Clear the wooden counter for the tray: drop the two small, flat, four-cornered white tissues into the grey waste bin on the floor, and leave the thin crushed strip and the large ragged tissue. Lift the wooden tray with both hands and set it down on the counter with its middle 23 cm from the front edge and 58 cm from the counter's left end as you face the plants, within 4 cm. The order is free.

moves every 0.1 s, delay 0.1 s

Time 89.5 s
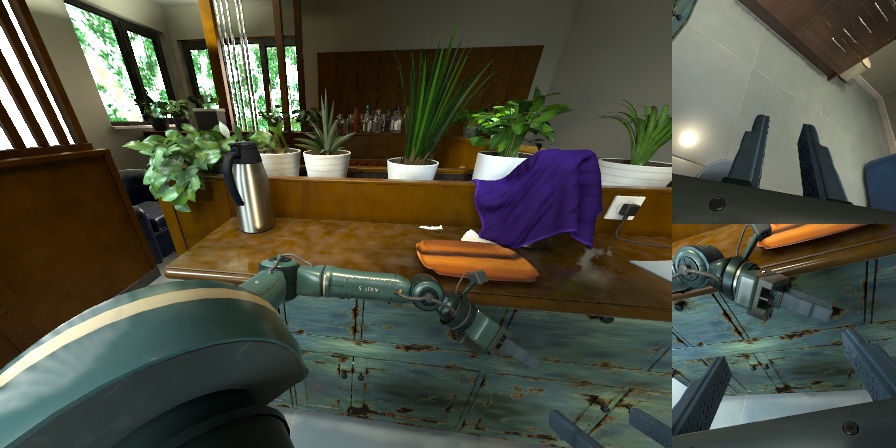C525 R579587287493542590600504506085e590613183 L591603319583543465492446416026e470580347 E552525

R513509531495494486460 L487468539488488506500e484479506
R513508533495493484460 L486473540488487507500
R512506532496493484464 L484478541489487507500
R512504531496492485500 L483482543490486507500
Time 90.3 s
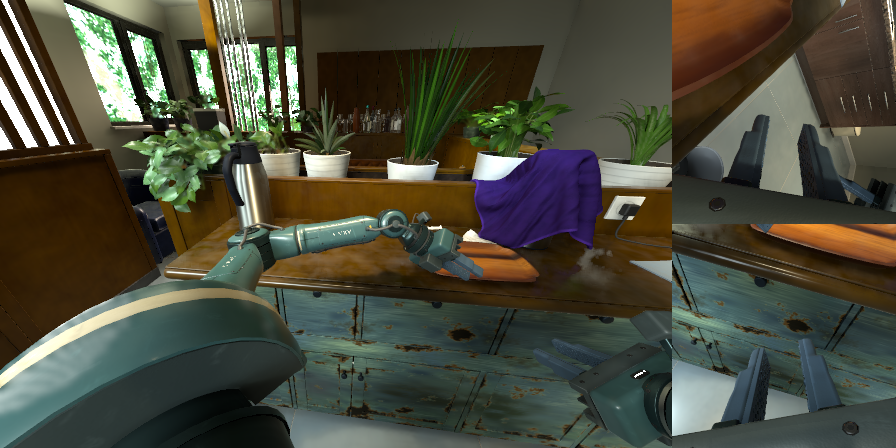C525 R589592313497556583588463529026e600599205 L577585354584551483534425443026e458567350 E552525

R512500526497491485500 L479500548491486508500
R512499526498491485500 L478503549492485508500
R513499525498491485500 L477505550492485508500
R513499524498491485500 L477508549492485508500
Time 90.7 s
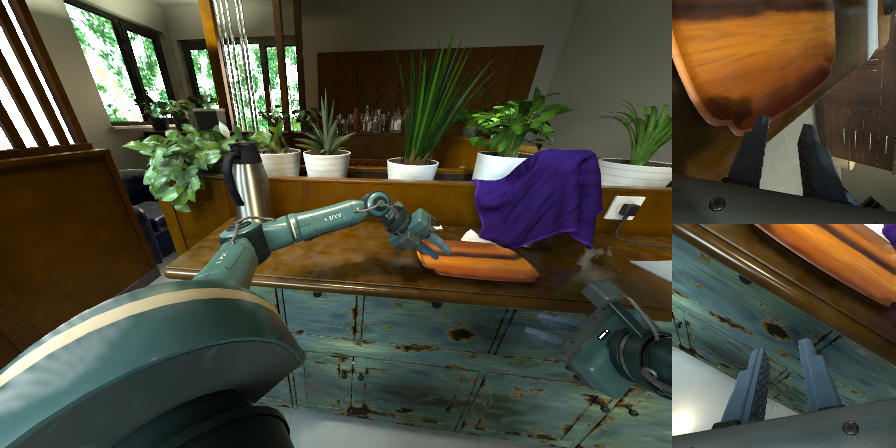C525 R594592324498560580573446542026e602591214 L568585375580560493553424462026e456564350 E552525

R513499523498491485500 L478509546493487507500
R514498523498491485500 L481510540494488506500
R514498522498491485500 L486508531496491505500
R515498522498491484500 L490505520498494503500
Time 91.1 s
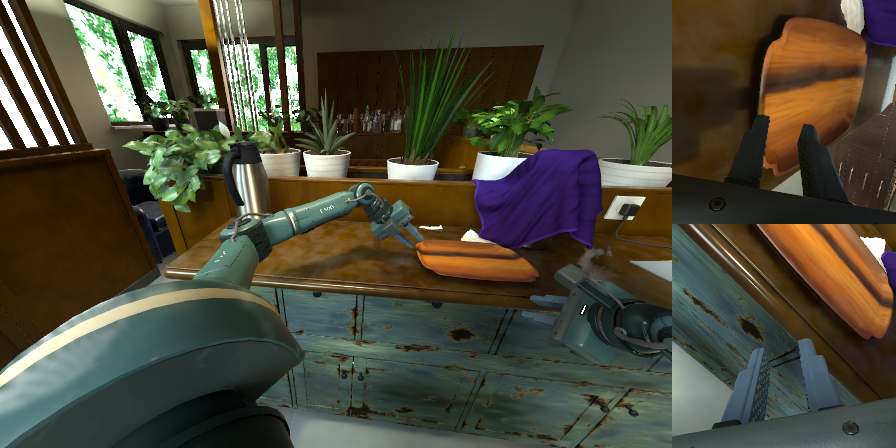C525 R600591334501562578553434553026e602583222 L559589393574567501566427481026e458563350 E552525

R515499521498491485500 L495503510499497502500
R515498520499491485500
R516498519499491485500
R516498519499491484500
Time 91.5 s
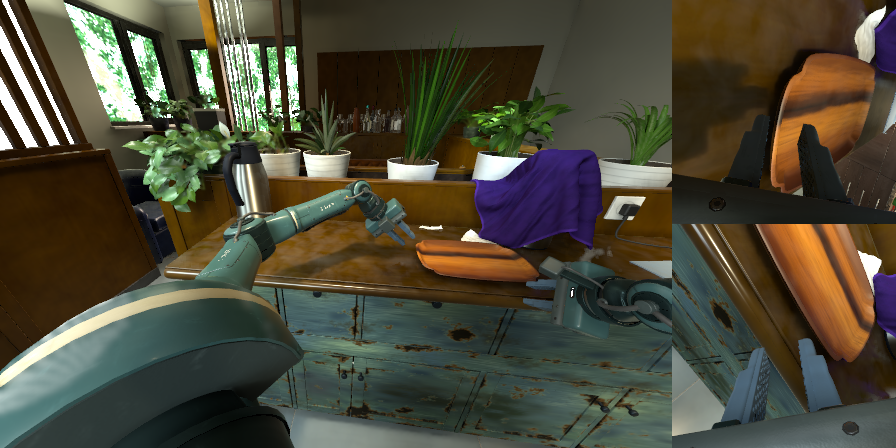C525 R606591343504564577529426560026e601575229 L557590397572569503568429485026e458563350 E552525

R515498517499491486500
R514499514499492488500
R511499511500495491500
R506500507500497494500
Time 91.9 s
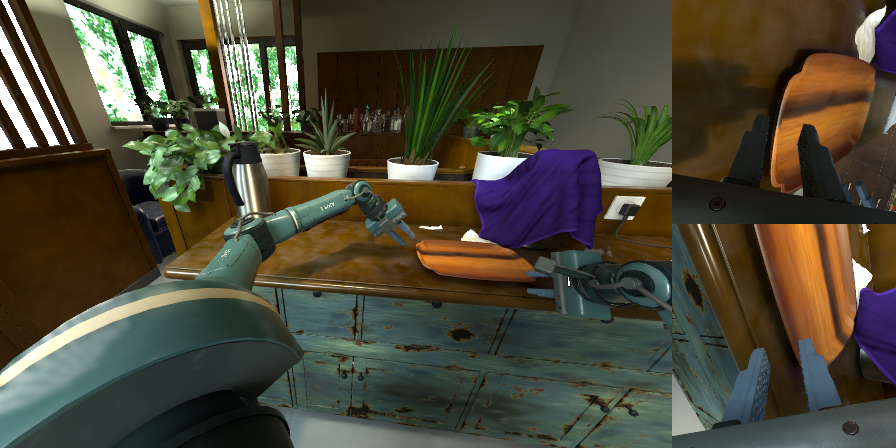C525 R613591350507564577507423564026e598569236 L557590397573569503568429484026e458563350 E552525

R503499503500498496500
R501500501
R500500500500500500500
hold
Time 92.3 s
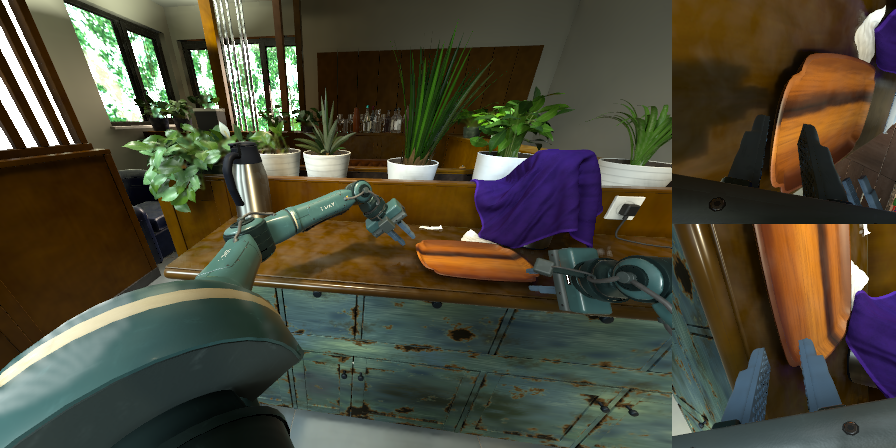C525 R614590351508564577502423564026e597568236 L557590397573569503568429484026e458563350 E552525

R500501501500500500497 L501500500500500500497
R500504504 L504503500
R499507509 L508508500
R499511514 L513513500
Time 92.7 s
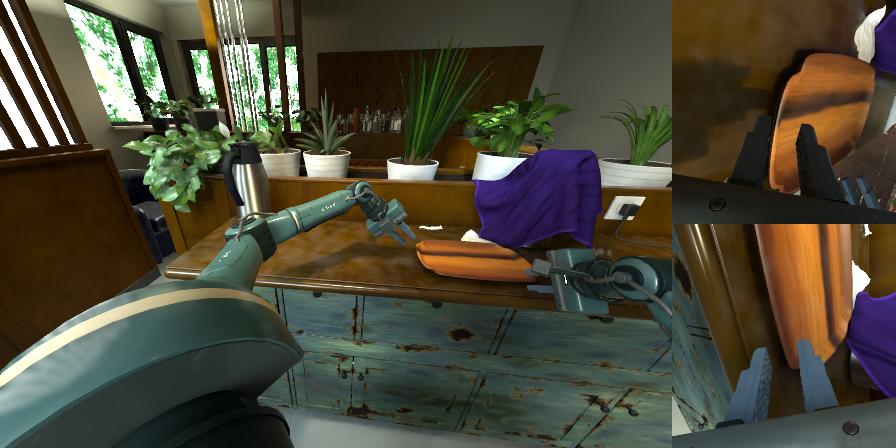C525 R614592353508564577502423564023e595568238 L559591397573569503568429484023e460564351 E552525

R498514517 L515515499
R498514515500501500500 L514514499
R499512511 L511512499
R500510508 L508509499
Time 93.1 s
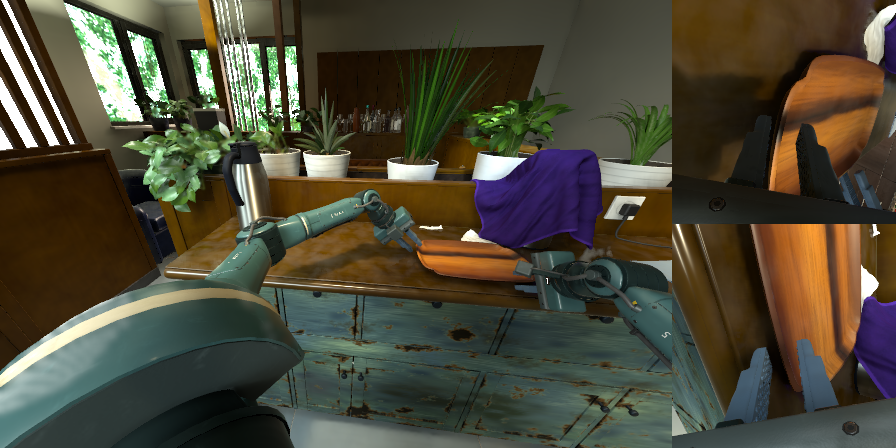C525 R613597359508564577502423564023e588566245 L565597397573569503568429484023e465566351 E552525

R500508506 L506508499
R500507504
hold
R499507503500500501477 L503504500499501500477
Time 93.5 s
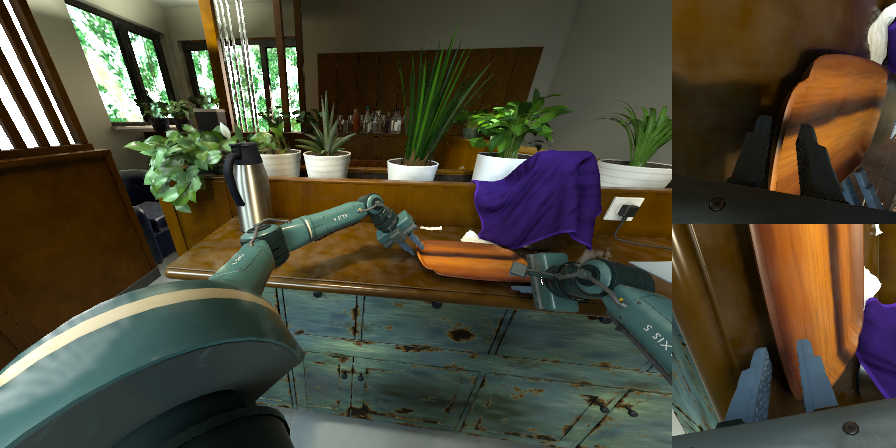C525 R614598361508564577502423564023e586565248 L566598397573569504568429484022e466567351 E552525

hold
L503504500500500500500
hold
hold
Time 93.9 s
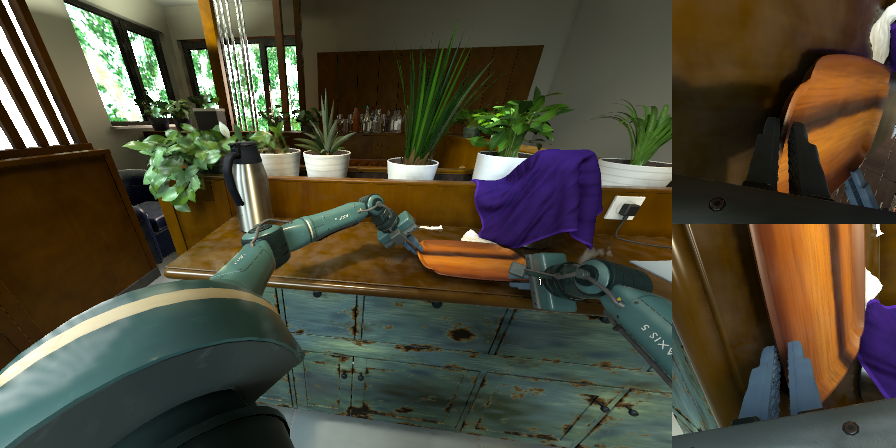C525 R613599361508563577502423563009e585565248 L567599397573569503568428484009e466567351 E552525

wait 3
R500503500
R500497500 L499494500
R500490500 L499487500
R500479500 L500477500
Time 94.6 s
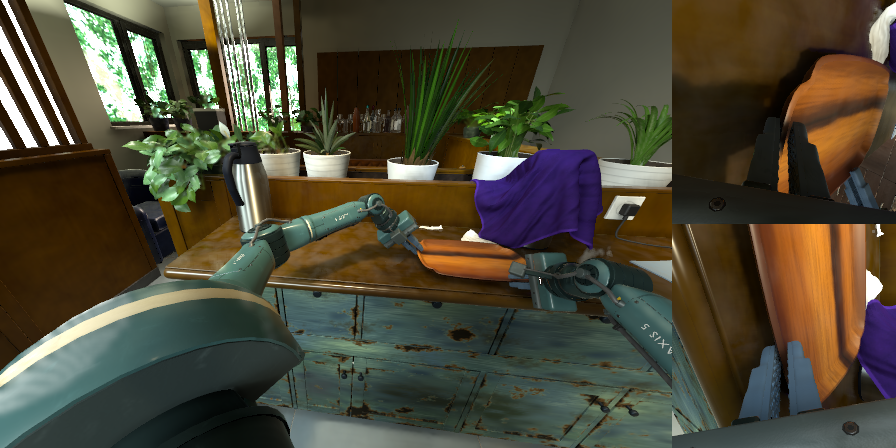C525 R613598361507564576503423564009e585564248 L566597396572569503568429485009e466566351 E552525

R500470499 L500470500
R500468499 L500468500
R500470500 L500471500
R500476500 L499477500
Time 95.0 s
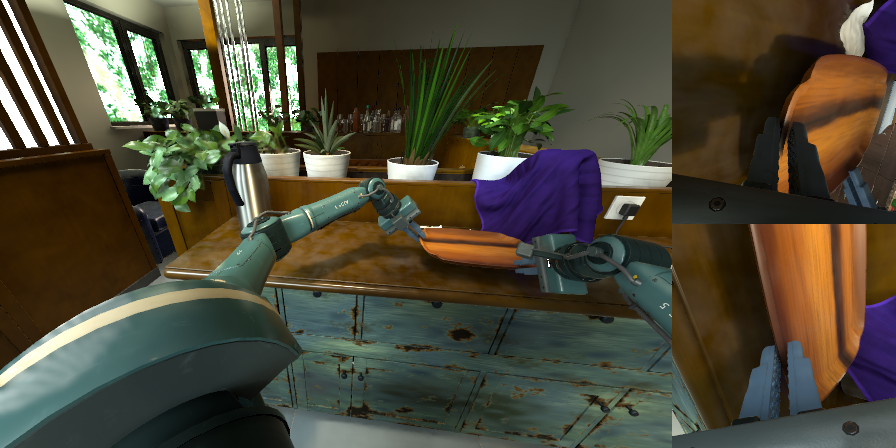C525 R613585361508564576503423564009e586558248 L566584396572569503568429484009e467562351 E552525

R500483500 L499484500
R501491500 L500492500
L500497500
hold
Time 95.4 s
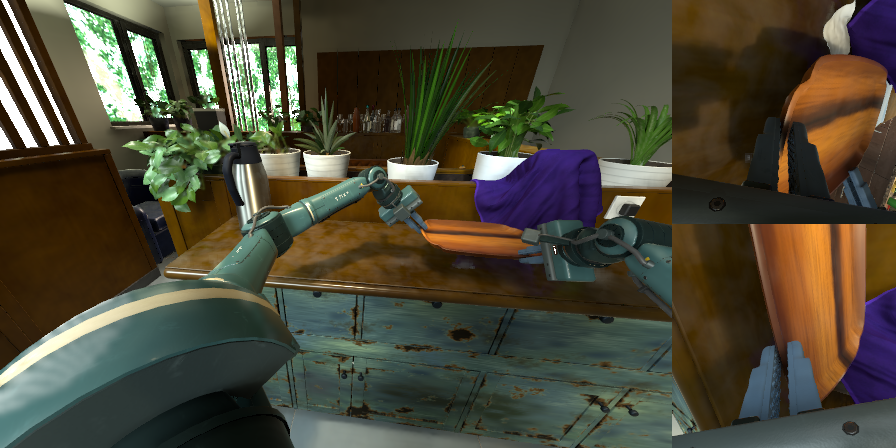C525 R613581361508564576503423564009e586556248 L566580396573569503568429485009e467560352 E552525

hold
R492500501 L491500501
R482500502 L481500502
R469500503e503513497 L469500503
R461500503e501513500 L460500504
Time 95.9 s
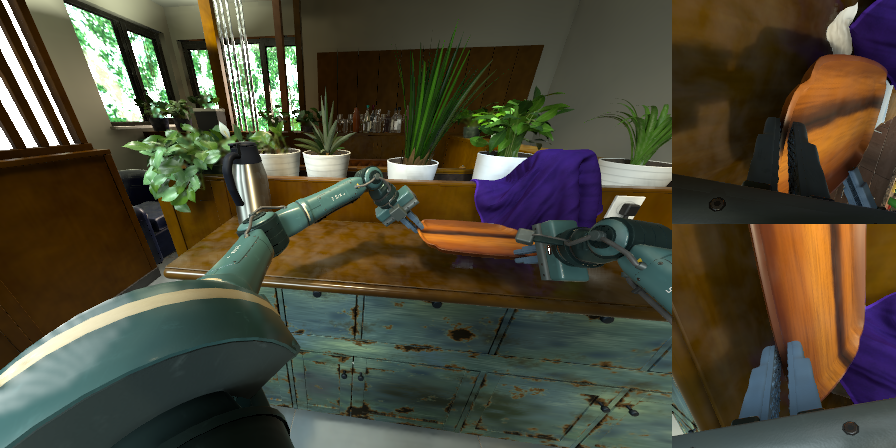C525 R608581362508564576503423564009e587559247 L561580397573569503568428485009e461560351 E552525

R454500504e497512502 L453501505
R451500505e494507504 L451501505
R450500505e491505506 L450501505
R450500504500498500500 L450501505
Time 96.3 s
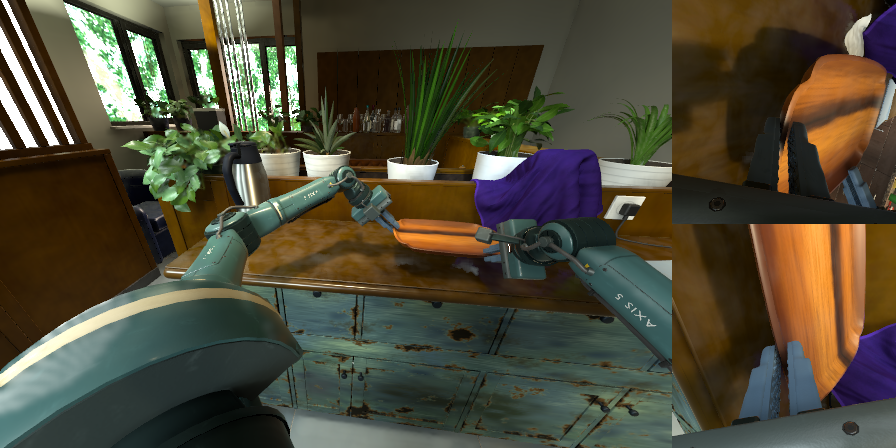C525 R588582364509564577503423564009e584562248 L542581399573568503568428485009e445558347 E552525

R450500505 L450501505
R450501505e486496509 L450502505
R451504505e485495509 L451505506
R454509504e484499509 L455510505
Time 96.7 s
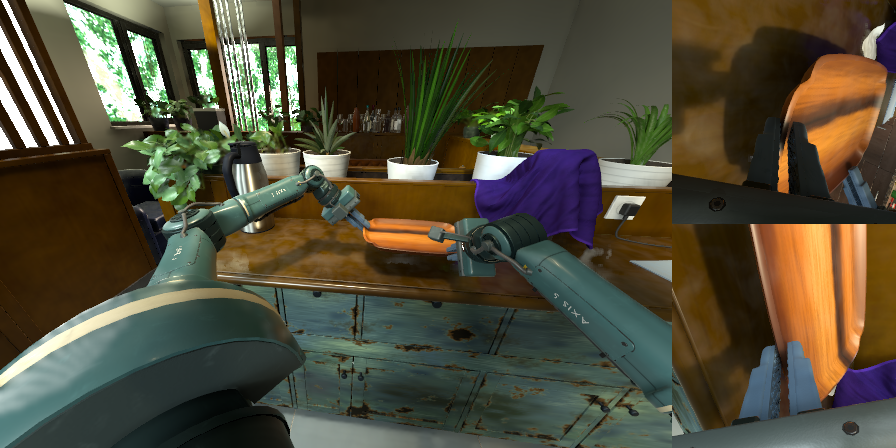C525 R570582366508564577502423564009e580562251 L523581401573568503568428485009e434555343 E552525

R466520503e487504507 L467520504
R480528501e494508502 L480528502
R493529500e499510499 L493529501
R498525500e499510499 L498526500
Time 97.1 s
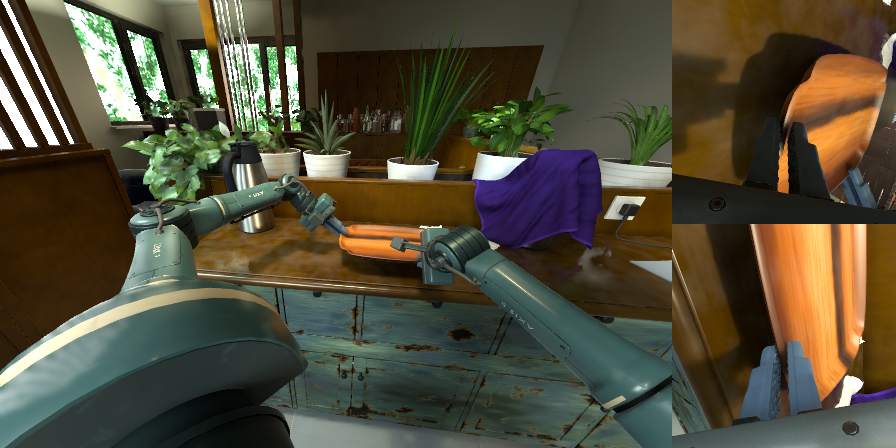C525 R555591367508564577502423564009e574564254 L508591402573568503568428485009e427551338 E552525

R500519500 L500520500
R500514499 L500515500
R500507499 L500507500
R500503499
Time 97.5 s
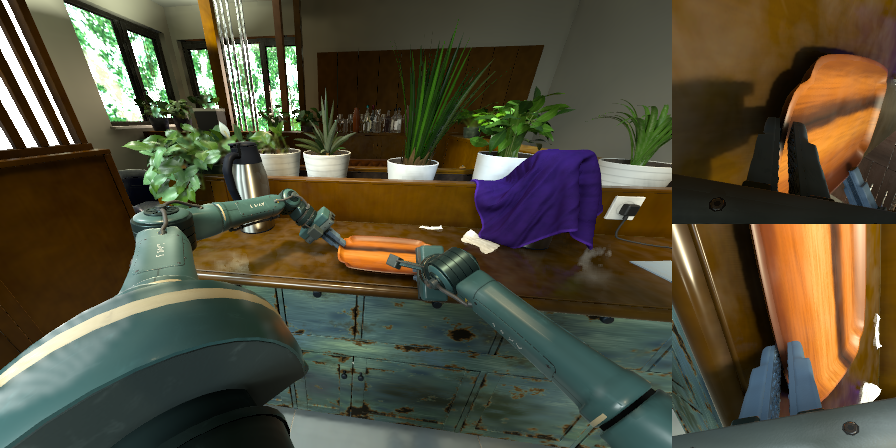C525 R555599367508563577501422563009e574567253 L508599403573568503568428485009e427552338 E552525

hold
hold
R500501499499500501515
R500499499
L500500500
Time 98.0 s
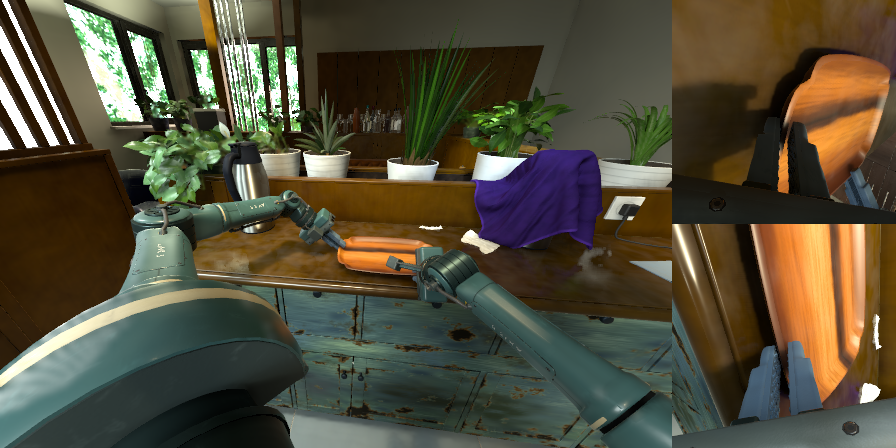C525 R555599367508563577502423563013e574567253 L508599403573568503568428485009e427552338 E552525

R501500498
R501497494
R500491489
R500481486
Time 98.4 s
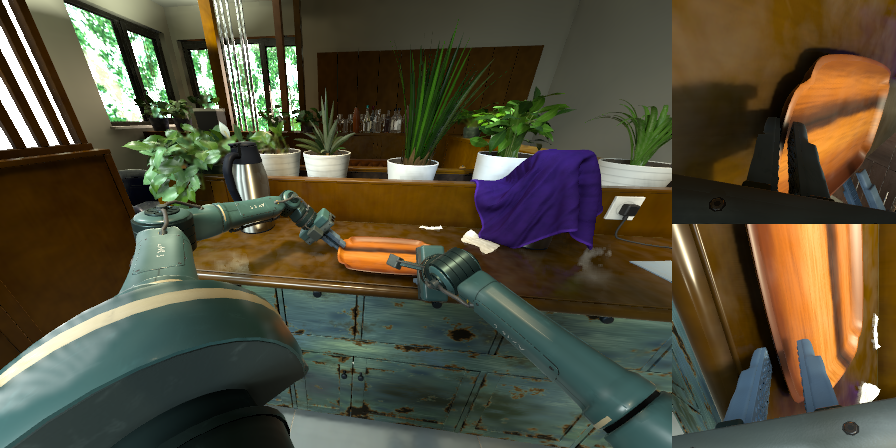C525 R555597366507563577502423563024e577566252 L508599402573568503568428485009e427552338 E552525

R499474483500500500537 L500500501
R498472475 L498500507
R498473468 L495501514
R498477466 L491501521
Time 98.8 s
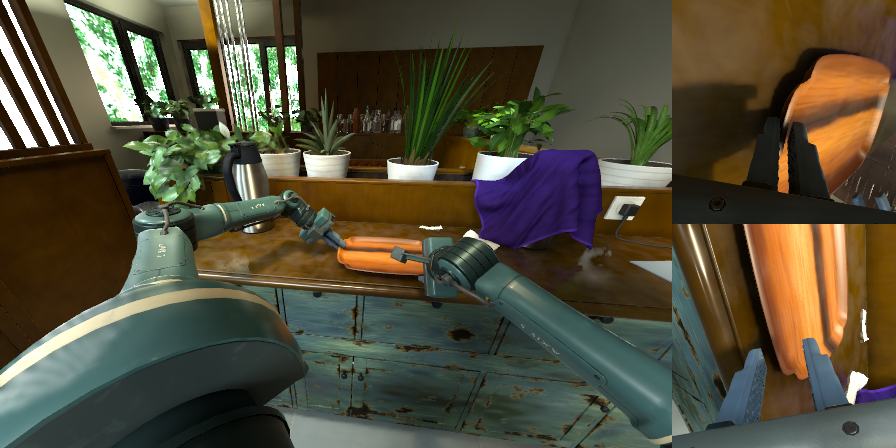C525 R554587357507563577502423563041e586563247 L507599404573568503568428484009e429554340 E552525

R498481469 L489501526
R498487477499500500500 L489501529
R499492485 L489501529
R499497493 L489501529
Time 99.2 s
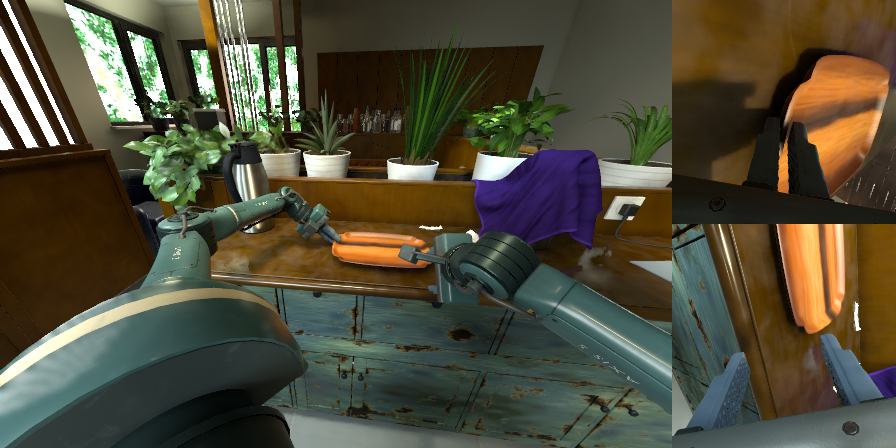C525 R553579345508563577502423563061e592561243 L503599415573568502568428484009e438559344 E552525

R500499498 L490501528
L492501523
L493501517
L496501510
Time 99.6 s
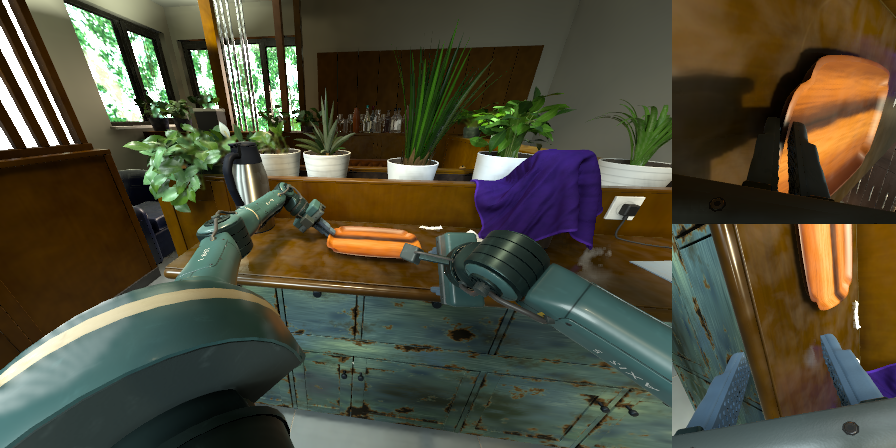C525 R553578344508564577502423564061e593560242 L499599425573568502568428484009e452560350 E552525

L498501504
hold
hold
L500499501500499500514
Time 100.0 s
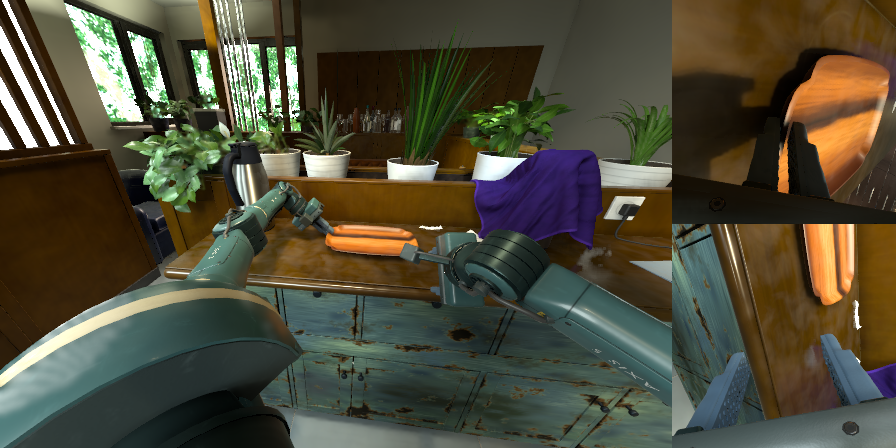C525 R553578344507564577502423564061e593560243 L498599427573568503568428484009e454560350 E552525

L499497501
L500496501
L498499501
L495496501
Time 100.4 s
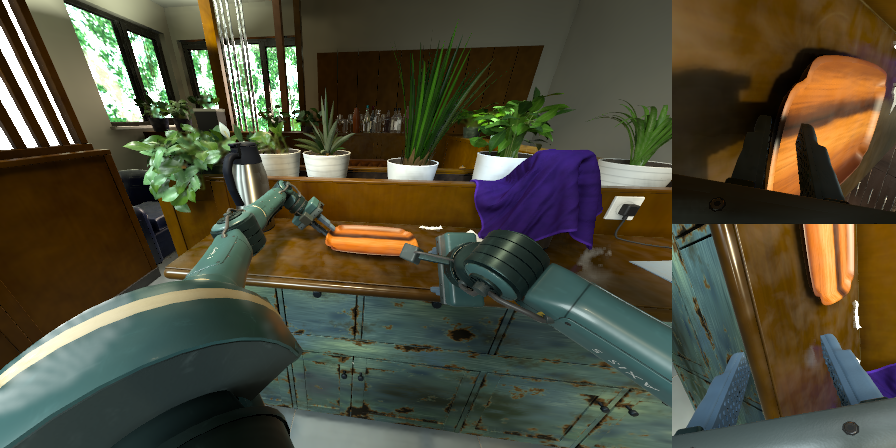C525 R553579344507564577502423564061e592560242 L498598427573568503568428484023e454559350 E552525

L491490500
L492480496
L495473488500500500537
L495472478
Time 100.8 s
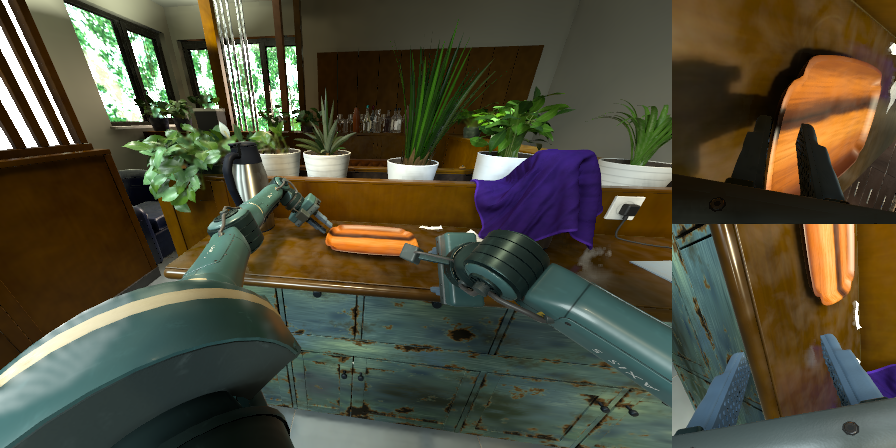C525 R553579344507564577502423564061e592560242 L496593426573568503568428484023e451558349 E552525

L495474470
L496478467
L497481468
L498486474
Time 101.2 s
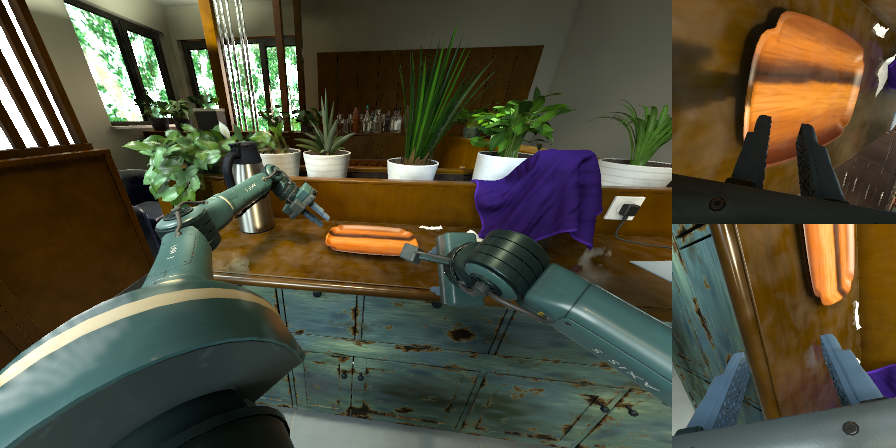C525 R553579344507564577502423564061e593560242 L494582415573569504568429484023e432554342 E552525

L498491482
L499495491
hold
hold
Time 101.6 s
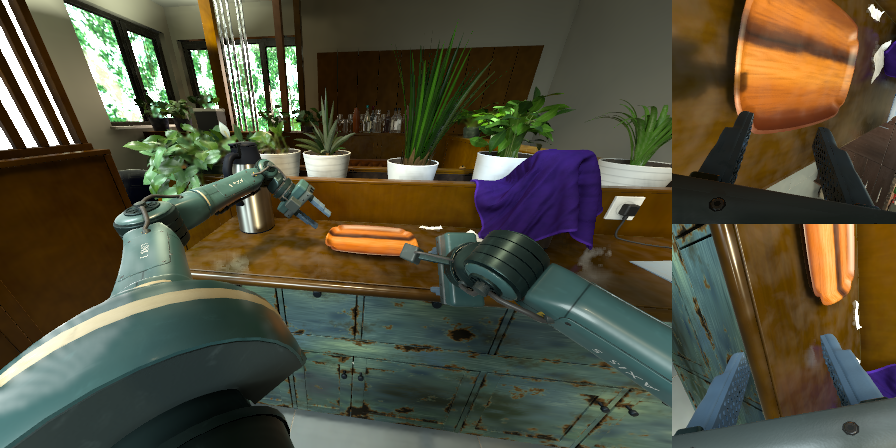C525 R553579344507564577502423564061e593560242 L493578407573568504568428485059e424549336 E552525

hold
hold
hold
hold
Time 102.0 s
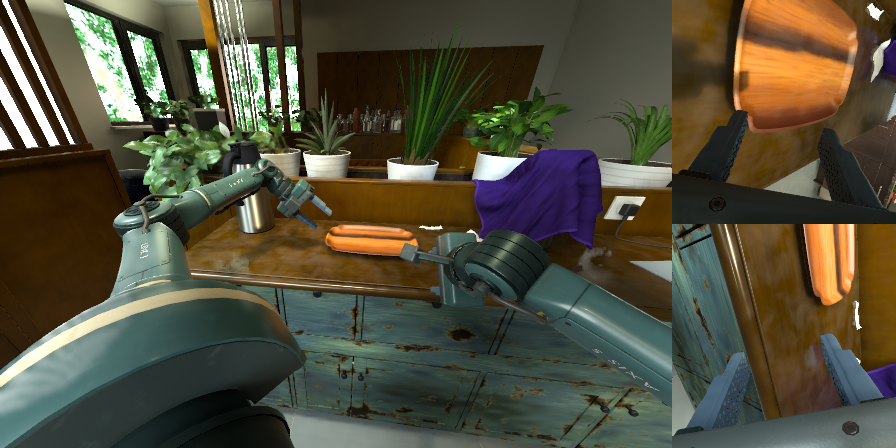C525 R553579344507564577502423564061e592560242 L493578407573568503568428485060e424549336 E552525

hold
hold
hold
hold
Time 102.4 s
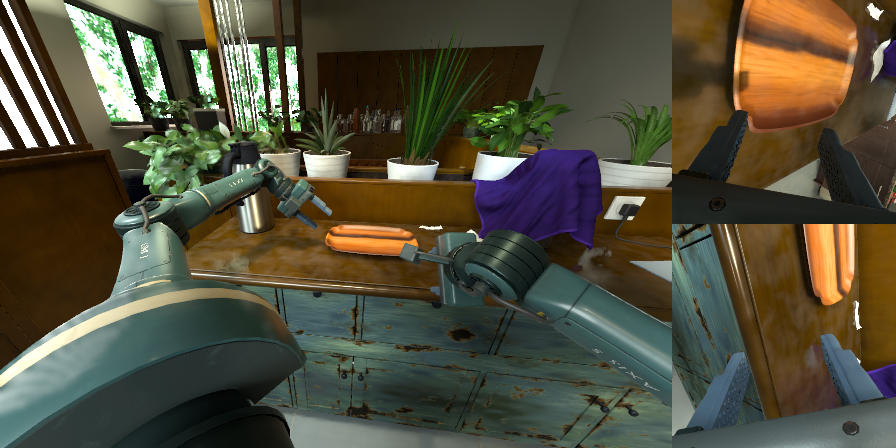C525 R553579344507564577502423564061e592560242 L493578407573568503568428485060e424549336 E552525

done
